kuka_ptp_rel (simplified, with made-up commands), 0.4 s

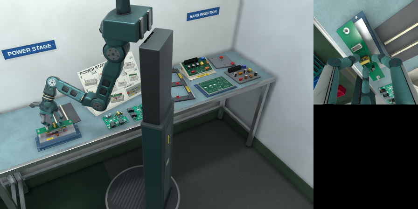R joints -8 15 103 38 -98 126, 462 126 118, -2 2 -100, -26 -97 -1, 35, tips 0 -26 152, 22 13 153, -23 13 153. Torso joints 741. Base. Camera -454 1007 1145, 25 -74 -62, -95 -32 -1

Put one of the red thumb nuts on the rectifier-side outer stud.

PTP_REL {A1 6.03, A2 -3.20, A3 14.79, A4 0.30, A5 -8.34, A6 8.04}
GRIP(35.9)
